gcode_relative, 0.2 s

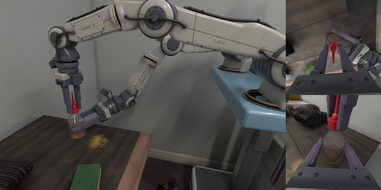R 892 197 748, 66 71 -24, 73 -68 0, 59. L 885 190 819, -1 0 -100, -23 -97 0, 30. Camera 531 640 1099, 19 -90 -39, -97 -23 4

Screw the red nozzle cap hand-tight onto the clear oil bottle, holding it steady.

T1 G91 G1 X0.0 Y0.0 Z0.0 A0.0 B0.0 C0.0 S50.0
T2 G91 G1 X0.0 Y0.0 Z0.0 A0.0 B0.0 C0.0 S20.0
